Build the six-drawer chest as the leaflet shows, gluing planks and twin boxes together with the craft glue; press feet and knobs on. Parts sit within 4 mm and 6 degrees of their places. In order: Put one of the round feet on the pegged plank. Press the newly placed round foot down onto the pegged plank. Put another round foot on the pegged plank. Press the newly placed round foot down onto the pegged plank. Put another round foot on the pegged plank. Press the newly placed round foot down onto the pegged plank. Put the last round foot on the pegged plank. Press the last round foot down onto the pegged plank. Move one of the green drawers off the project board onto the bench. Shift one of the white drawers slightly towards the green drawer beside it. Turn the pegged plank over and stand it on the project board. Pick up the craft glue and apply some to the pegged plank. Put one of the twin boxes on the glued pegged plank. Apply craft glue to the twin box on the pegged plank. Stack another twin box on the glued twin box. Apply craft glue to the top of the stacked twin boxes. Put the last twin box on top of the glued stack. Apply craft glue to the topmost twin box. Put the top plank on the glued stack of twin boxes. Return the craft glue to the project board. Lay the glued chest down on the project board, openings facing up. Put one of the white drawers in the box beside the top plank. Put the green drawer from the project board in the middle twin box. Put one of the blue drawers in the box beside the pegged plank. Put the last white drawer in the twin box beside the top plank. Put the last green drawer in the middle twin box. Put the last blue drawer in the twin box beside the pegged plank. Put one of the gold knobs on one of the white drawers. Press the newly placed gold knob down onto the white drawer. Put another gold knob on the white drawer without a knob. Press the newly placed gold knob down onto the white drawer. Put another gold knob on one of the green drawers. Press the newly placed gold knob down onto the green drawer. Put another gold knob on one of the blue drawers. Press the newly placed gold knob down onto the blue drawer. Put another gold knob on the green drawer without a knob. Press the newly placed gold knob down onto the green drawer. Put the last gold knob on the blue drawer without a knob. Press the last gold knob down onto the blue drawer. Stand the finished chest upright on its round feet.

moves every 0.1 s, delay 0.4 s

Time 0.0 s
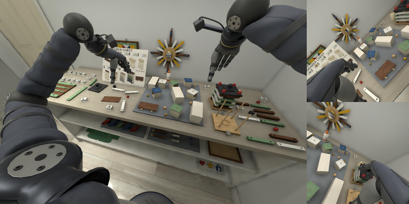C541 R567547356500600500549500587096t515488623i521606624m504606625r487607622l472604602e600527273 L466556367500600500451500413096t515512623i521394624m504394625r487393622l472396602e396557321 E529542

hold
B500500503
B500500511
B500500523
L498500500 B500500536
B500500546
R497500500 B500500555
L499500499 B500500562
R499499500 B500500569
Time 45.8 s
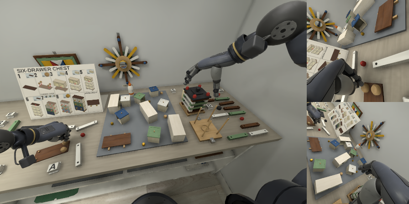C541 R548552335500600500429500570096t515488623i521606624m504606625r487607622l472604602e630535282 L397615319479596518443503418000t509450621i520459622m506456570r490459562l479460556e364554219 E489542

L534452509504498491500t502520501i498481501r500500502
L539453510504499490500t502510500i498490499
L542456511504500489500i498497499r500501501
Re500500500 L542460511503502489500e499488524
L539467510502504490500t501501501i498500500e500486523
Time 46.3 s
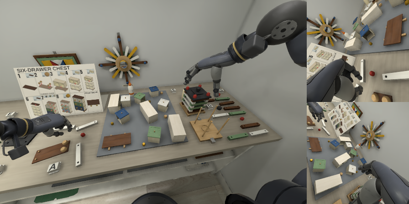C541 R548552335500600500429500570096t515488623i521606624m504606625r487607622l472604602e630535282 L404598321485597520445508417010t511471624i520435627m506457573r490459565l479461559e364553219 E489542

L536472510501505491500t501500501
L540475511499508491500
L546475512499510491500t501500500i499500500
L545480512499510492500t501500500
L542486511498510494500t502500500
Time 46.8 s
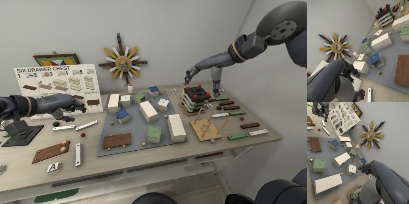C541 R548552335500600500429500570096t515488623i521606624m504606625r487607622l472604602e630535282 L425579326502597525446522419020t513477624i517429626m506456574r490460566l479461559e364548230 E489542

L546490512498512496500t501500500e513487541
L551494514498514497500e518486547
L549498514498513498500e520490545
L545504512498511500500e521494541
L547510513499510503500e527494544
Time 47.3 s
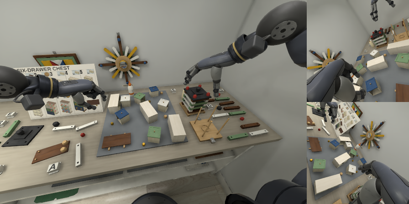C541 R548552335500600500429500570096t515488623i521606624m504606625r487607622l472604602e630535282 L451566332521596519435528429020t515477624i516429626m506456574r490460566l479461559e367541249 E489542

L552514514500510505500e534492547
L549518513501509505500
L544520512502507506500
L543525512503505508500
L545530512504504509500e545493534
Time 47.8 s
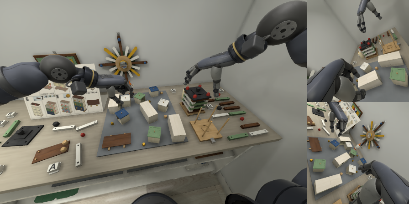C541 R548552335500600500429500570096t515488623i521606624m504606625r487607622l472604602e630535282 L478568339523597511421525445020t515477624i516429626m506456574r490460566l479461559e380536274 E489542

L547537513505503511500
L548541514506502512500
L546542514506500513500
L541540512506499512500
L531531509506500509500e545504514
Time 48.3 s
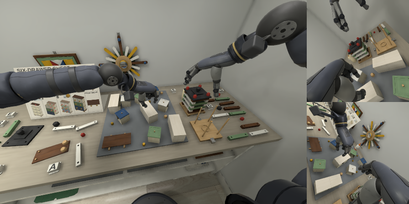C541 R548552335500600500429500570096t515488623i521606624m504606625r487607622l472604602e630535282 L500580344512599512412516454020t515477624i516429626m506456574r490460566l479461559e401533294 E489542

L519520506504500506500e530501507
L508509503e515501503
L502503501
hold
hold
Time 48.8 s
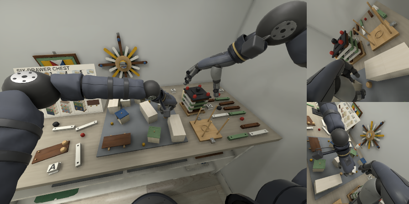C541 R548552335500600500429500570096t515488623i521606624m504606625r487607622l472604602e630535282 L522601351491597521410501457020t515477624i516429626m506456574r490460566l479461559e430535307 E489542

L498511502
L497521505
L497524506
L497521506501500500500
L497519504
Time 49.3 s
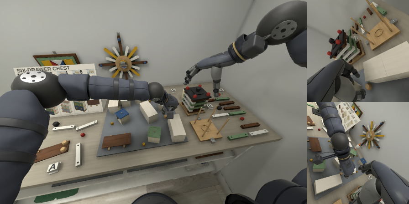C541 R548552335500600500429500570096t515488623i521606624m504606625r487607622l472604602e630535282 L525603352489597523410500457020t515477624i516429626m506456574r490460566l479461559e434535308 E489542

L498515503
L499508502
hold
hold
Lt500496500i499505500
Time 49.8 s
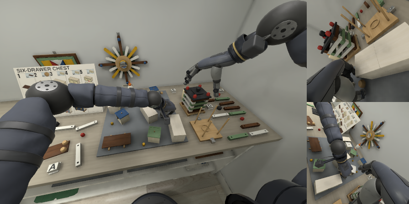C541 R548552335500600500429500570096t515488623i521606624m504606625r487607622l472604602e630535282 L523614355489597523410500457020t515477624i516429626m506456574r490460566l479461559e434542309 E489542

Lt500495500i499506500
Lt500495500i500507499
Lt500496500i501508499
Lt500496500
Lt500496500
Lt500496499
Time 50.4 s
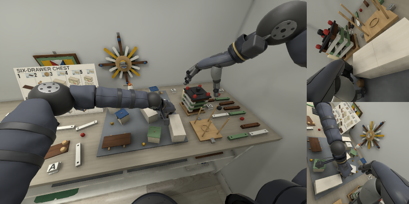C541 R548552335500600500429500570096t515488623i521606624m504606625r487607622l472604602e630535282 L523616355489597524410500457014t515474624i515433626m506456574r490460566l479461559e434544309 E489542

Lt501492498i501507498m500500497r500500497l500500498
Ll501500497
Lt501491498i501510497m500500497r500500497
Lt500494498i500507498m500500497r500500497l501499498
Lt500496499i500505499m500500497r500500497l500500498
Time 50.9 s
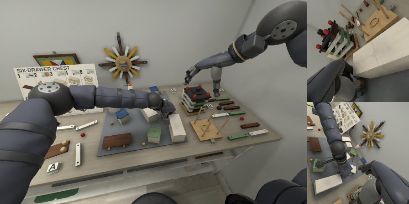C541 R548552335500600500429500570096t515488623i521606624m504606625r487607622l472604602e630535282 L523616355489597524410500457009t515471625i516437626m506456574r490460566l479461559e434544309 E489542

Lm500500497r500499498l500499498
Lt500495499 E502500
E519500
E548500
E580500
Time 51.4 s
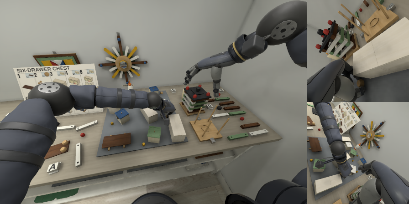C541 R548552335500600500429500570096t515488623i521606624m504606625r487607622l472604602e630535282 L523616355489597524410500457009t515471624i515438625m506456569r490460561l479460555e434544309 E489542

E601500
E603500
E585500
E553500
hold
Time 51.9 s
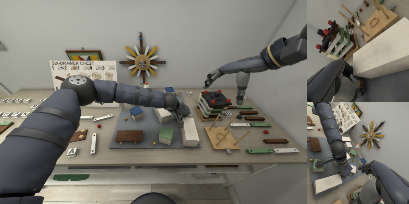C541 R569552323500600500446500584096t515488623i521606624m504606625r487607622l472604602e638535253 L549616348494597526403500477009t515471624i515438626m507456568r490459560l479459554e452544322 E502542

hold
hold
hold
hold
hold
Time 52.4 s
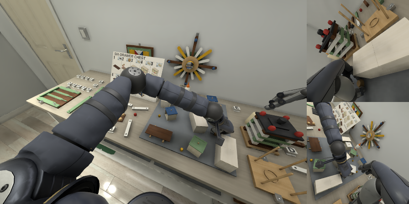C541 R596552294500600500478500598096t515488623i521606624m504606625r487607622l472604602e636535205 L586616325503597526401500512009t515471624i515438626m507456568r490459560l479459554e487544334 E522542

L498488499e497490500
L495474498500501498500e492482501
L486463493500503495500
L476458488499504491500
L469455485499505488500
L465454483499507487500
L461454483499507487500t500493499i501507498r499499499e444487505
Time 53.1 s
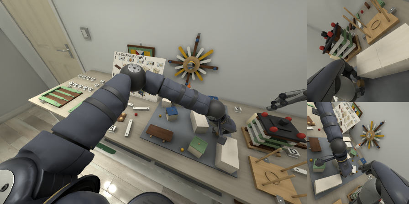C541 R596552293500600500479500598096t515488623i521606624m504606625r487607622l472604602e636535204 L586613324504596526401500513009t515471624i515438626m507456568r490459560l479459554e485540334 E522542

L458456484499507487500m500500499l500500499e441490501
L455462487499506487500t500491498i501508497m500500498r500499498e436497498
L454468490498506488500i502509497m500500497r500499498l500499498e437500493
L456475494498505490500m500500497r500499498e440501489
L458481497498504491500r500499498l500499498e442503485
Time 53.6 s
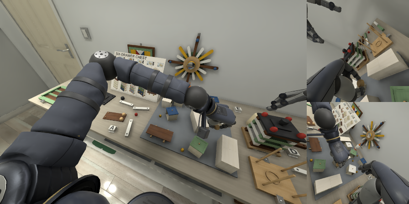C541 R597552293500600500479500598096t515488623i521606624m504606625r487607622l472604602e636535204 L570587316528593523405522523009t515471624i515438626m507456568r490459560l479459554e460532339 E522542

L452485500498504492500t501491498m500499498r500499498e436502476
L446486502497503492500e429510468
L446490504497501493500e433522464
L449495506498501495500
L452499509498500497500
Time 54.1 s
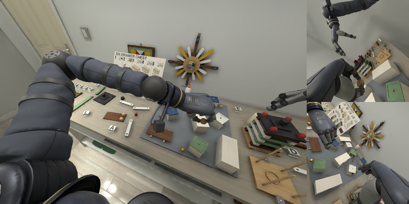C541 R597552293500600500479500598096t515488623i521606624m504606625r487607622l472604602e636535204 L547571311549585518415542531008t514471625i516439625m507456564r490458557l478458552e427532335 E522542

L451503511497499498500
L447507514497497500500
L443510517497496502500
L443514519497494503500
L445517521497493505500
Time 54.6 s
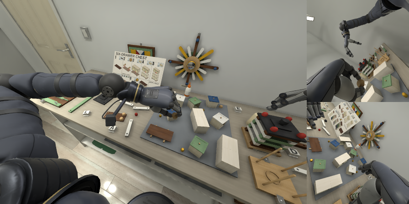C541 R597552293500600500479500598096t515488623i521606624m504606625r487607622l472604602e636535204 L519566314559580513421553531009t515471625i516439625m507455563r490457556l478458551e394544316 E522542

L446519522497492507500t502491498i500508498
L447521524497491508500e490508462
Re499497499 L449523525498489510500e494507469
L452525527498488511500
L454526527498487512500
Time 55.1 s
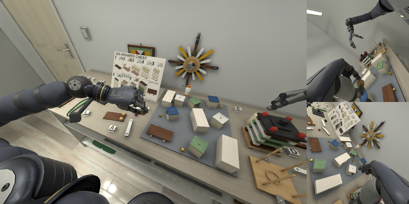C541 R597552293500600500479500598096t515488623i521606624m504606625r487607622l472604602e637535204 L493571322556581514418553523009t515471625i516439625m507455563r490457556l478458551e375553287 E522542

L455528528498486514500
L457528529499484515500
L458530530499484515500
L460531531499483516500
L463531531499483516500
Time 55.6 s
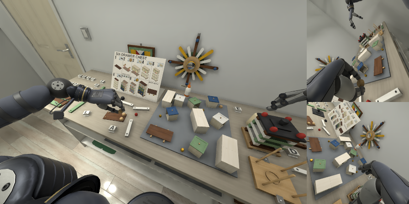C541 R597552293500600500479500598096t515488623i521606624m504606625r487607622l472604602e636534204 L463585337537591521407537501009t516470625i515438625m507455563r490457556l478458551e371556271 E522542

L470530527500485514500e501497512
L479529521500489511500e501501512
L488526511500494506500e502501510
L496522504
L499512500501499501500t499493498i501508498
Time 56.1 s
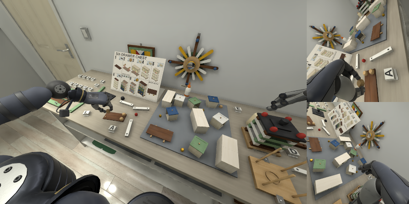C541 R597552293500600500479500598096t515488623i521606624m504606625r487607622l472604602e636534204 L439601354503597524405510472009t516470625i515438625m507455563r490457556l478458551e371551272 E522542

L500504500t499495499i501505499m500500501r500500501l501501501
Lm500501503r500501502l501501502
Lt500496499m500501504r500501503l501501503
L500498500
L500489504
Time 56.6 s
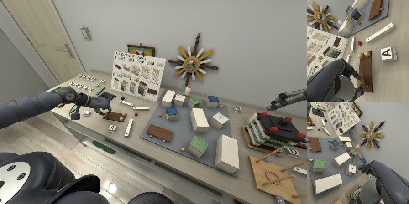C541 R597552293500600500479500598096t515488623i521606624m504606625r487607622l472604602e636534204 L432614360490597524408500462009t516470625i515438626m507455563r490457556l478458551e372551276 E522542

L500482508
L500489514501500499500
L499501517
L499511512
L500515504
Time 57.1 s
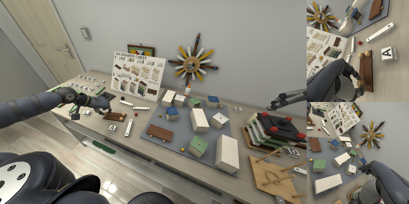C541 R597552293500600500479500598096t515488623i521606624m504606625r487607622l472604602e636534204 L432612360490596524408500461009t515471625i516438626m507456567r490458559l479459554e372551276 E522542

L500511500
hold
hold
hold
L500503500501500499500
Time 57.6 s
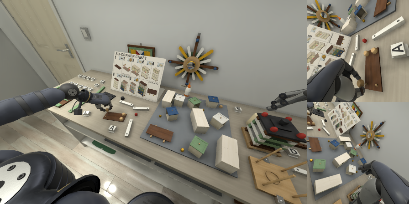C541 R597552293500600500479500598096t515488623i521606624m504606625r487607622l472604602e636534204 L432613366491596525408501461009t515471625i516438626m507456567r490458560l479459554e373552281 E522542

L500507499
L500508499501500499500
L500507500
Lt501495499m500500501r500500501
L500501500
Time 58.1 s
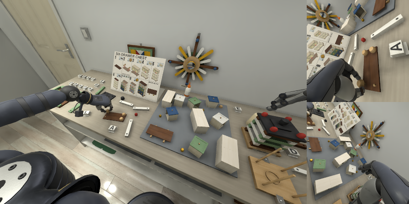C541 R597552293500600500479500598096t515488623i521606624m504606625r487607622l472604602e636534204 L432615366491596526408502461009t515471625i516438626m507456567r490458560l479459554e373552281 E522542

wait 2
Lt501497499i500502499
Lt500501500i500501500
Lt500502500i500499500
Lt500503500i500497500
Lt500504500i500496500
Lt500505500i499493500m500500502r500501501l500501501
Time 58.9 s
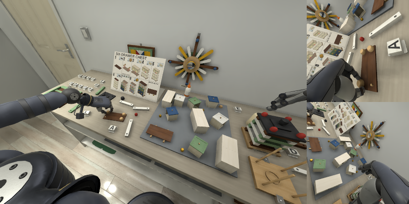C541 R597552293500600500479500598096t515488623i521606624m504606625r487607622l472604602e636534204 L432617366492596527408503461009t515471625i516438626m507456567r490458560l479459554e373552281 E522542

Lt500502500i499495500m500501503r500501503
Lm500501504r500502503l500500502
Lm500501503r500501503l500500502
hold
L500497500i500501500m499500502r500500502l500500502
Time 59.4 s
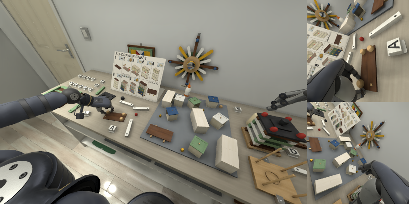C541 R597552293500600500479500598096t515488623i521606624m504606625r487607622l472604602e636534204 L432617366492596527408503461016t515476625i515433626m507456568r490458561l479460555e373552281 E522542

L500493500
L500490500l500500502
L500488501m500499501
L500490501l501501501
hold
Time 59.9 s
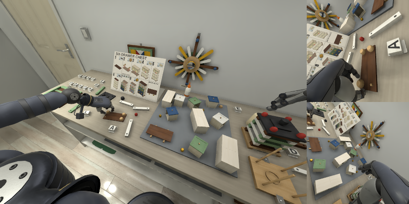C541 R597552293500600500479500598096t515488623i521606624m504606625r487607622l472604602e636534204 L432617366492596527408503461018t515476625i515430626m507457572r490460565l478460557e373552281 E522542

hold
Lt500495500i500506500
Lt500494500i500507500
Lt500494500i500507500
Lt501495500i501507500
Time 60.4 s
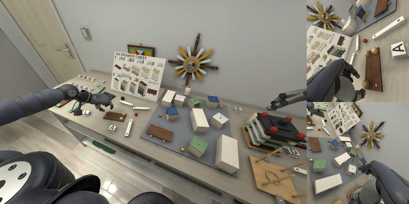C541 R597552293500600500479500598096t515488623i521606624m504606625r487607622l472604602e636534204 L432612367492596527408503461018t515476625i515430626m506457574r490460566l479461559e373552280 E522542

Lt500495500i501507500
Lt500495500i501507500
Lt500495500i501507500
Lt500495500i501506499
Lt500495500
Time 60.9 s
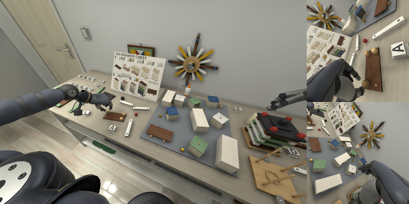C541 R597552293500600500479500598096t515488623i521606624m504606625r487607622l472604602e636534204 L432612366492596527408503461007t515470625i515439626m506456574r491460566l479461559e373552280 E522542

L500502500t500495500
L500505500t500494500i500501500
L500506500t501491497i501509497m500500499
L500506500t502479491i504522491m500500497r500499498l500500498
L500507500t502486494i503515494r500500497
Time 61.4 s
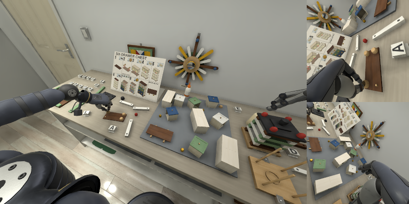C541 R597552293500600500479500598096t515488623i521606624m504606625r487607622l472604602e636534204 L432612366492596527408503461000t515463625i517448626m506456574r491460566l479461559e373552280 E522542

L500509500t502491497i502509497m500500497l500500497
L499512500t502492497i501508497r499499498l500499498
L498513499
L498512499
hold
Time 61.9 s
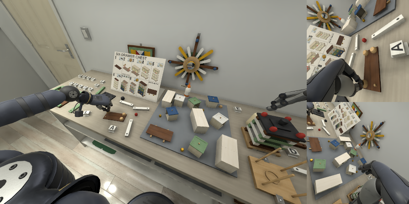C541 R596552293500600500479500598096t515488623i521606624m504606625r487607622l472604602e636534204 L432614367492596527408503461000t514460625i517449625m506456572r491460564l479461558e373552281 E522542

hold
L497499500t505492498i500504499m500500501r500500501l500501501
L497487500t505498499i499497500m500500502r500500502l500500502
L499471501t504505500i498489501m500500504l500500502
L500461499t503507500i498483502r500500502l500500502
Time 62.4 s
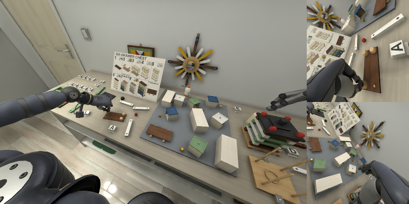C541 R596552293500600500479500598096t515488623i521606624m504606625r487607622l472604602e636534205 L433615367492596528408504461000t510462624i518452625m506456570r490459562l479460556e373552282 E522542

L501465498i498486501r500500502
L501476500i499494499
L499489501i500500499r500501501
L499497501l501501501
hold
